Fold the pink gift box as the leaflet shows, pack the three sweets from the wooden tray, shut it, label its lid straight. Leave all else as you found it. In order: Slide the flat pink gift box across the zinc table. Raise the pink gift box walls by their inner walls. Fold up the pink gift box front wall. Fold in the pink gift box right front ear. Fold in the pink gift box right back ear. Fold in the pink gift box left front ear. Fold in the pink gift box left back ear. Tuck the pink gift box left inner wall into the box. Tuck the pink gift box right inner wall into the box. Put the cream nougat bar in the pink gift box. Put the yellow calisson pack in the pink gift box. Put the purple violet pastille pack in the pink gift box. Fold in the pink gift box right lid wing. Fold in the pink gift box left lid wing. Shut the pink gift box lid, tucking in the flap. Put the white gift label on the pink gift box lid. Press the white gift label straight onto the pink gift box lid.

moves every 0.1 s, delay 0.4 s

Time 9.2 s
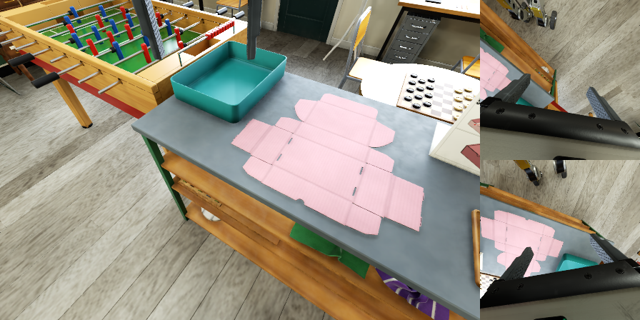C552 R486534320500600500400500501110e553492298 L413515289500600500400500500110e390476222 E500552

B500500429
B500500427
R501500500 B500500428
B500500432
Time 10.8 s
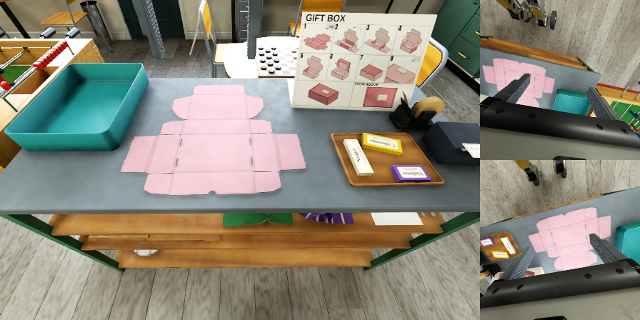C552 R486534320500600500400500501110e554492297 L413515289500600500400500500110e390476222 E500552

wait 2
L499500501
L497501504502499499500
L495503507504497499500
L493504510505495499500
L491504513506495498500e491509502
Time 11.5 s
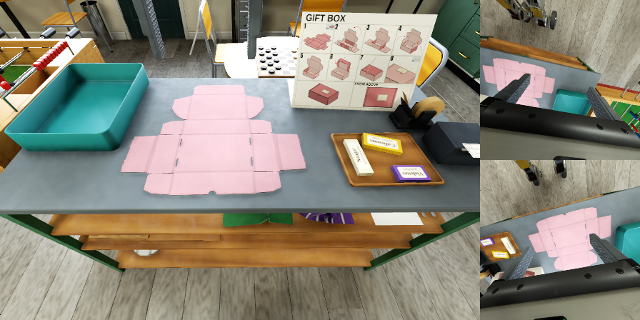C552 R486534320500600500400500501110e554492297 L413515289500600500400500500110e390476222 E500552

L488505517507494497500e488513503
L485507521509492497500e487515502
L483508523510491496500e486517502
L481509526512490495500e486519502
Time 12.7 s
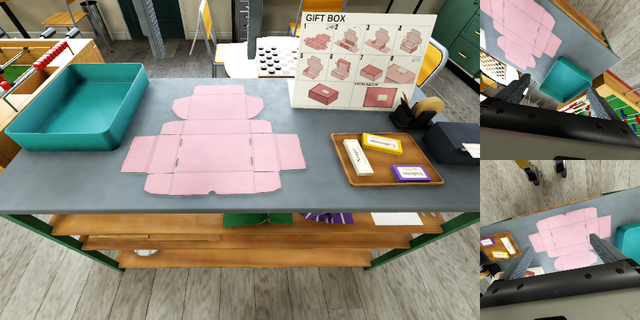C552 R486534320500600500400500501110e554492297 L393526317509591541408523468110e376494226 E500552

L486524543516488490500e492542515
L491525544516489489500e495543518
L497525545517490489500e499542520
L504526546517492490500e502541522
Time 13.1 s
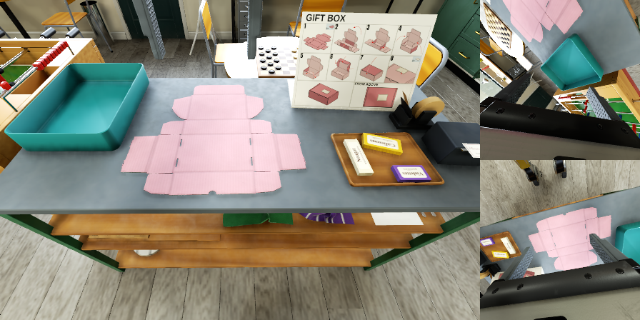C552 R486534320500600500400500501110e554492297 L383535335510577563420544458110e370509230 E500552

L512523547519494492500
L519516547521497495500
L523509543522500500500e512535525
L525497538523503506500e512523524
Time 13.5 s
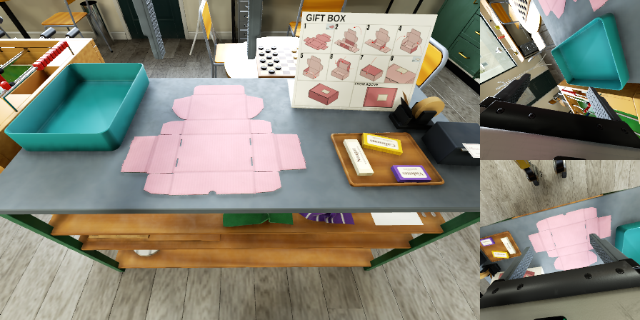C552 R486534320500600500400500501110e554492297 L380546354510558581436566460110e368529239 E500552

L528487532523505513500e512517523
L530481527523507519500e512513522
L533476522524509524500e511509520
L538475516523511527500e510505520
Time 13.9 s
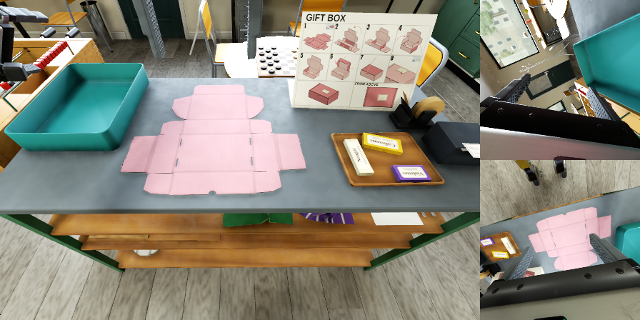C552 R486534320500600500400500501110e554491297 L389552374510529595440578482110e372546250 E500552

L543476511522512529500e510502519
L547480507522513531500e510499519
L551486502520514533500e509496519
L554494498519515534500
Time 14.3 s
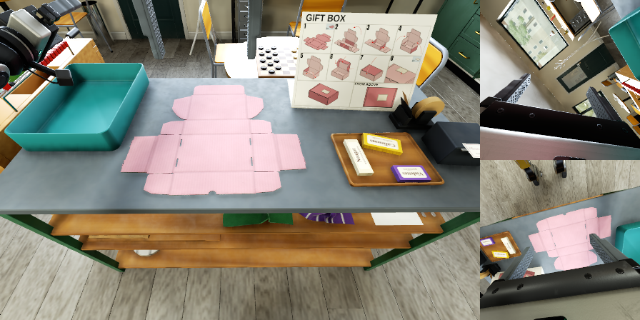C552 R486534320500600500400500501110e554492297 L403543385519498598419556516110e377552260 E500552

L555501495518517534500
L553509493516518534500e509491518
L549517490514518535500e509491517
L544525489512517535500e509491516
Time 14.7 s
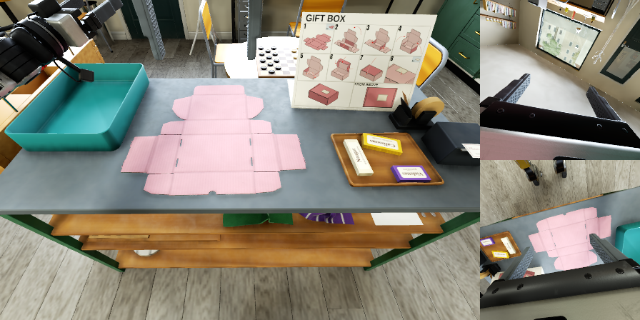C552 R486534320500600500400500501110e554492297 L425536387544483588411503545110e381552269 E500552

L537530489511517535500e509489515
L529534489509517535500e509487515
L520536490507516535500e509486515
L510538491506515535500e509487514
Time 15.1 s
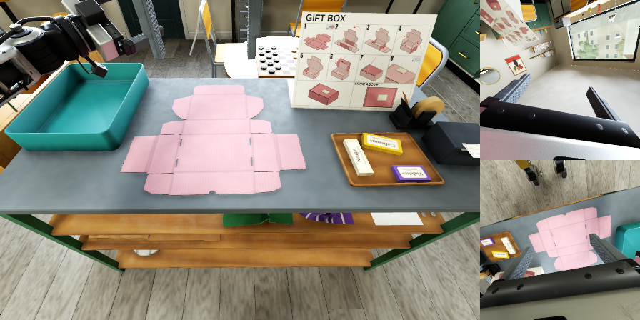C552 R486534320500600500400500501110e554492297 L448541384573495569440448560110e386549277 E500552

L501537493505513534500e508487512
L493535495504512533500
L486531497502511532500
L480527499502509530500
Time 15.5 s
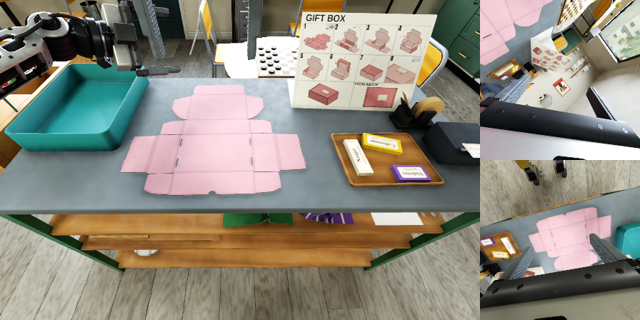C552 R486534320500600500400500501110e554492297 L460557379581530550492421560110e390543283 E500552

L477522500501507529500e507488507
L473517501501506527500e507491507
L472512502501505525500
L471509503500503524500
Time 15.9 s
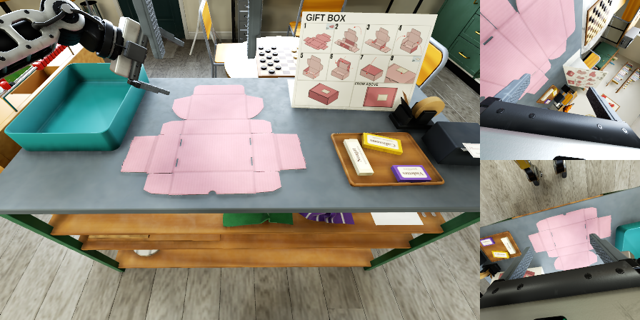C552 R486534320500600500400500501110e554492297 L456571377565565538543426553110e393537288 E500552

L472505503500502521500
L474501503500502519500
L475499503500501517500
L479498502500501514500
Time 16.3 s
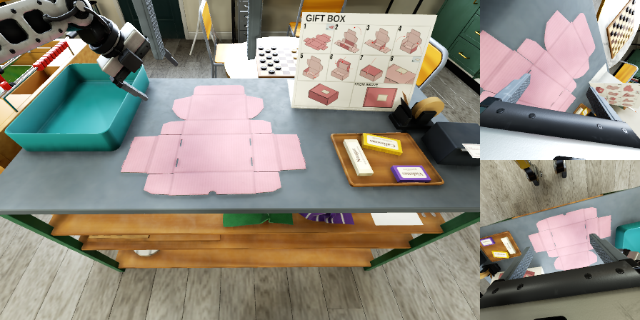C552 R486534320500600500400500501110e554492297 L443579378537586535573450546110e396533291 E500552

L483497502500500511500
L486497501500500509500e502499502
L490497501500500507500
L494499501500500504500
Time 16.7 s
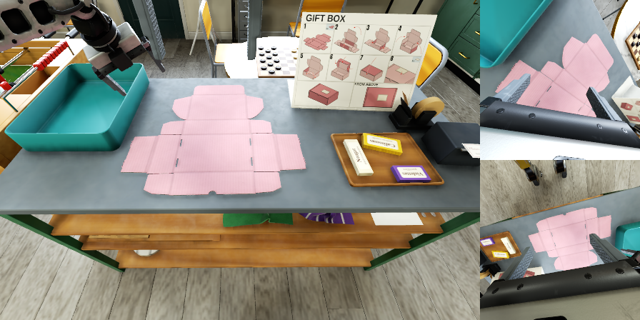C552 R486534320500600500400500501110e554492297 L432579379513593534585472545110e398528293 E500552

hold
L499500500
hold
hold
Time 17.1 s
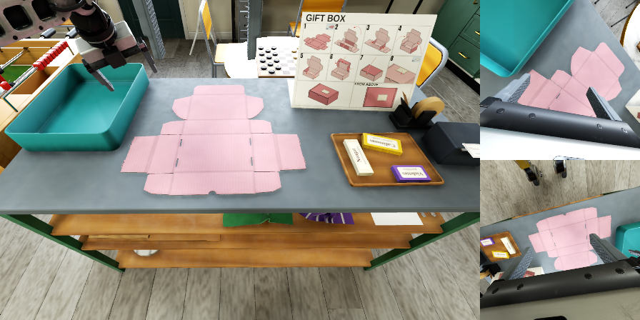C552 R486534320500600500400500501110e554492297 L426578380501594535588483544110e399526294 E500552

R500500500500522500500 L500505499500500500483
R500500500500545500500 L500511499500500500466
R500500500500552500500 L500513500
R500500500500553500500e499488492 L500512500500500500483
R500500500500553500500 L500513500
R500500500500552500500 L499512500500500500484
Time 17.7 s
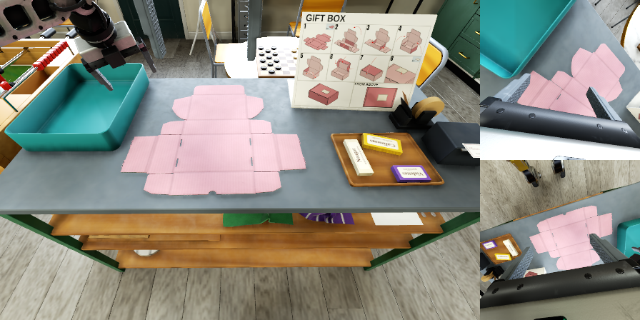C552 R486534320500600500401500514110e554491297 L426578380500594535588483544105e399527294 E500552

R500500500500552500500 L499512500
R500499500500553500500e498487491 L500512500500500500487
R500500500500553500500 L500512500
R500500500500552500500 L500512500500500500490
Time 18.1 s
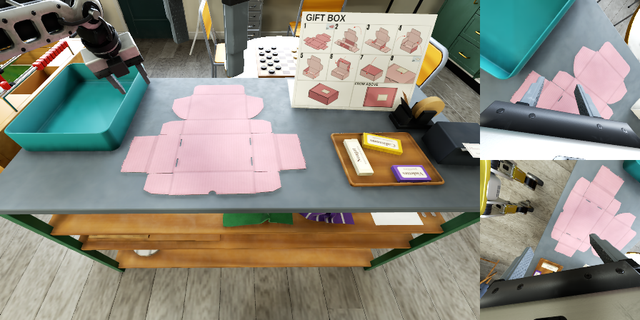C552 R486534320500600500442500582110e553486294 L426584380500594534588484544059e399529294 E500552

R500500500500552500500e496488489 L500513499
R500500500501553500500 L500512500500500500493
R500500499500553500500 L500511500
R503502500500549500479 L500512500500500500495
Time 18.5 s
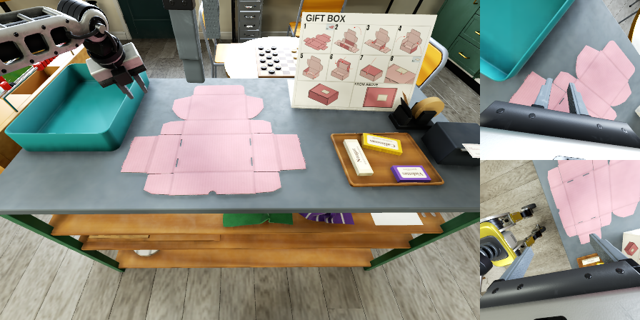C552 R486534320500600500520500598110e552482290 L426590380500594534588483544030e400531294 E500552

R517515505500535500500e509493493 L500513500
R532529509500521500460 L500512500
R539534510500515500500 L501512500
R540535510500513500479 L501512500
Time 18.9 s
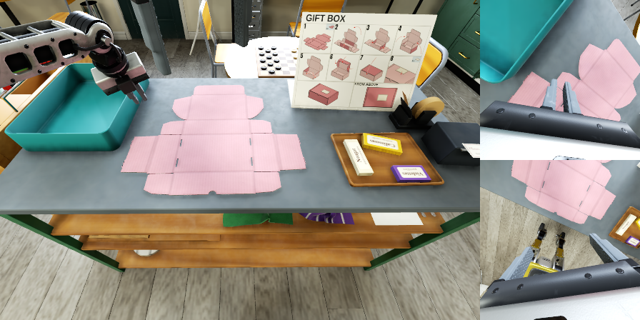C552 R486534320500600500585500553110e550476286 L426595380500594534588484544013e400534294 E500552

R539535510500513500500 L500512500
R539535510500513500480e527512505 L499512500500499500503
R539535510500513500500e532521510 L499512500500499500503
R538536510500513500484e535528512 L500512500500500500493
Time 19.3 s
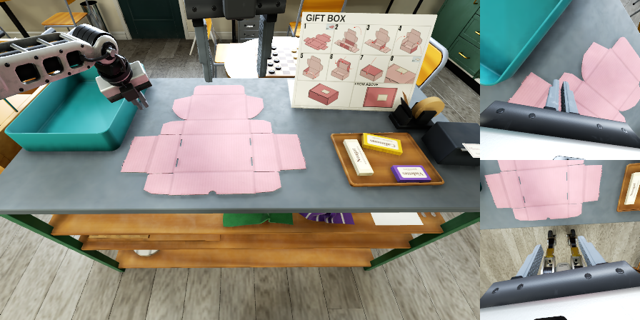C552 R498545323500600500599500515068e557475284 L426601379500594534588484544006e401536294 E500552

R535538510500513499500e531530511 L501512500
R530542508500514499489e528534511 L500512500
R524546506501515500500e524537511 L499512500
R519549505501515500500e517536510 L500512500
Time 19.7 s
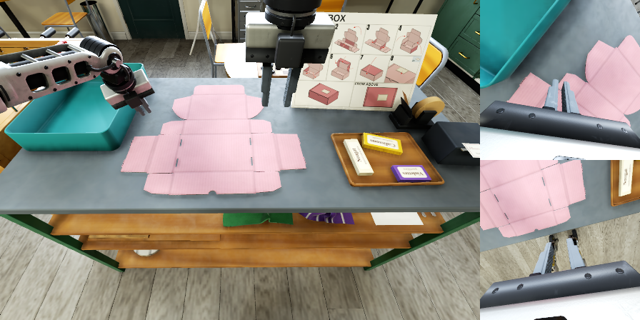C552 R516560327499600500600501494027e571481287 L426606379500594534588484545009e402539294 E500552

R511551503500514500500e508536511 L500512500
R505552502500513500500e502536512 L500513500
R502552501500513499500e500537511 L500512500
R501553500500514499500e497538510 L500512500
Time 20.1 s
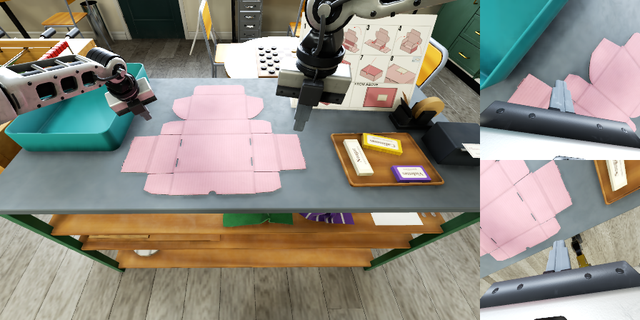C552 R529579331500600500596500473000e584497292 L426611379500594534588484545000e403541295 E500552

R500553500501514500500 L500512500
R499550500501512500500 L500512500
R500534500500507500500e497526503 L500511500
R500517500e502519499 L500510500e503503500
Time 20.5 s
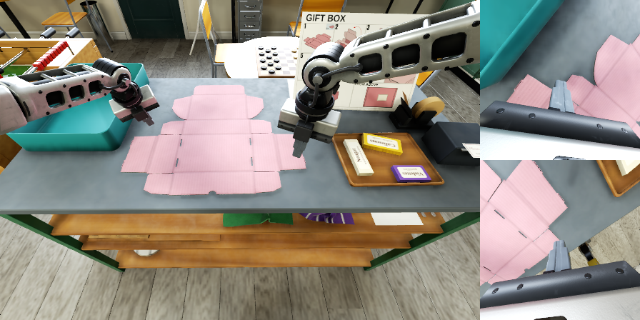C552 R533603332500600500588500453000e586513297 L426617379500594534588484545000e405544295 E500552

R501510500 L500509500e504504502
R500508500 L500508500
R500505500 L500506500
R500502500
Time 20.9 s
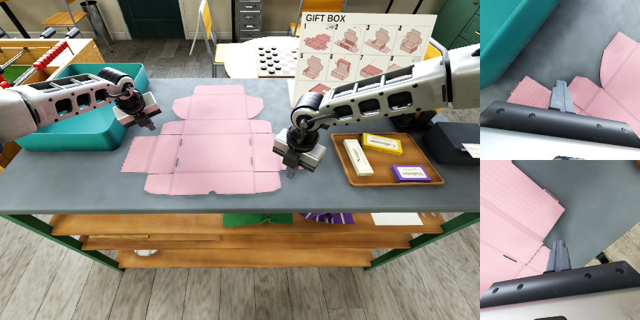C552 R533623332500600499579499438000e583528300 L426622379500594534588484545000e406547295 E500552

hold
R500502500500500500500
R499502501 L501501499
R492502504 L506502494
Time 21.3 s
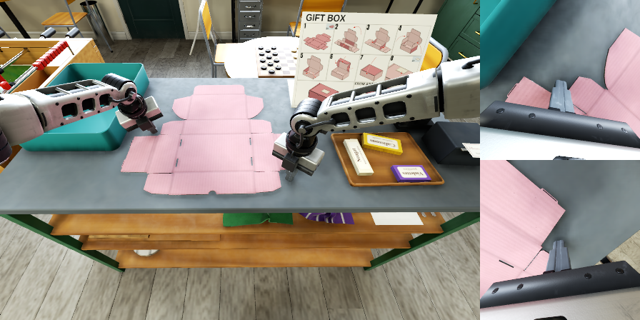C552 R533626332500600500579500438000e583530300 L426625380500594534588484545000e408548296 E500552

R487502505 L511502488
R494503494 L513502481499499500500
R503503480 L514502475498498499500
R511503470 L515502471497497498500
R513503468e523503489 L515503470497497499500
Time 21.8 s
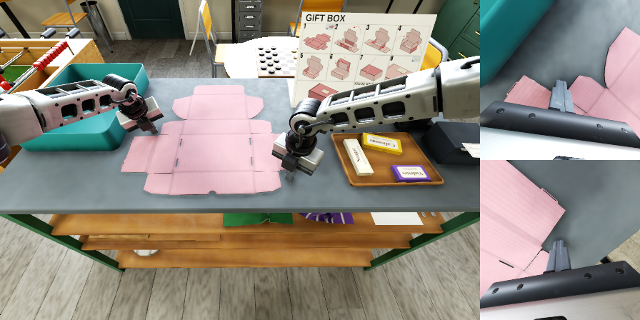C552 R532626333500600500579500438000e582531301 L426625379500594534588484545000e407548296 E500552

R513503469e523505488 L514503471498497499500
R513503470 L514504471498497498500
R512503470 L514504471497497498500
R512503469e522509485 L515504471497498498500
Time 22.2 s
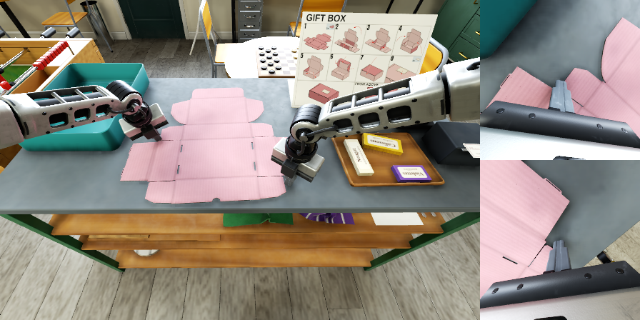C552 R532626326500600501579500438000e585529300 L432625369499594533586484548000e401546292 E500552

R513503469 L515504471497498498500
R513503469 L516504470497497499500
R513503468 L515504471497497499500
R512502471e520511481 L514504471497498498500
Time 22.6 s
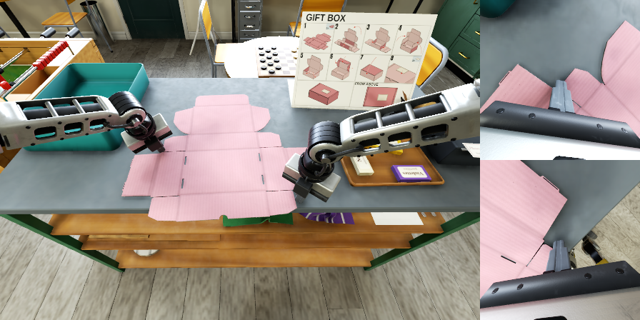C552 R537626314500600501579501438000e594530294 L437625357499595532584483552000e395545288 E500552

R512499473 L514504471497497498500
R511499475 L513504472497497499500
R506500485 L508504482
R501500495
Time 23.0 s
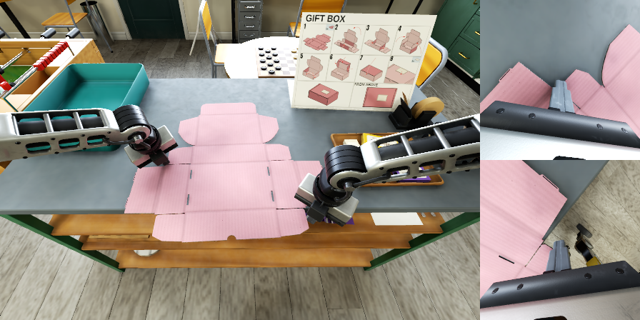C552 R543627300500600500579500438000e602533288 L443625345499595530581483556000e392545286 E500552

L501503497
R499500501
R500498501500500501500 L500501497498500499500
R507486502500500505500e519495478 L496487490497500496500
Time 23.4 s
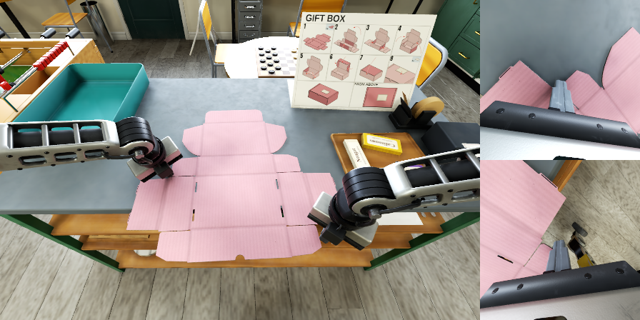C552 R547627290500600500579500438000e609536281 L447625335499596528579483559000e391546284 E500552

R515475503500499510510e532491457 L491473482497501493510
R516477502500498514508e529489453 L489475469496501489509
R512484504501498516500 L490487456494501485511
R510489505501499517504 L489494450493501484500
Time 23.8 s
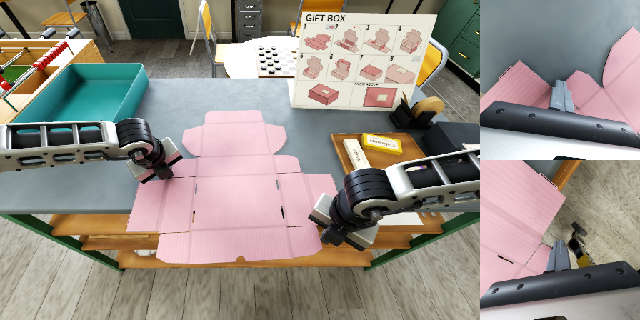C552 R548627289500600500579500438000e609536280 L447625334500596527579484559000e391546284 E500552

R510491505501499517507 L489494449492501484510
R510493504503499517500 L490493450492501484500
R510495503504499517500 L490494451493501483504
R510498502505499517500 L490497457497500483500
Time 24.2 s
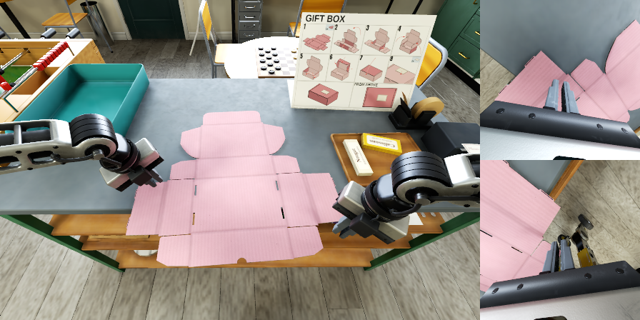C552 R553618291480598500578516440006e622532261 L443616321516597521576475560010e379541270 E500552

R509500501506500517506 L490499466501500483500
R509502499508501516500 L490502477505499483500
R509504498509501515500 L490505487508498485504
R509505498508501514500e500501492 L490506493510498487500e500497482
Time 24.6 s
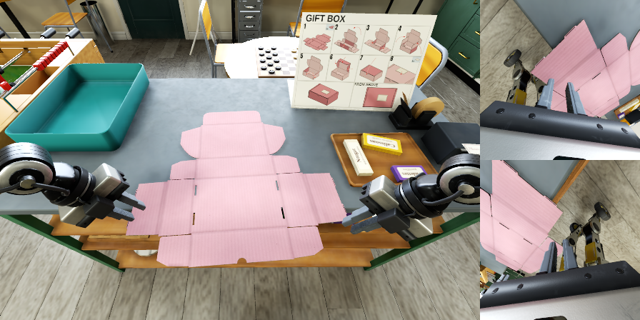C552 R558614293455589504572538442013e626531244 L438613298540591510569463562024e369535247 E500552

R508505498508502514505e500501493 L491506495510499487500e501502486
R507505498509502513500e501501496 L492506497511498487500e501505490
R507506498510502513500 L492507496511498487500
R506506499511503513500 L493507498512498488500
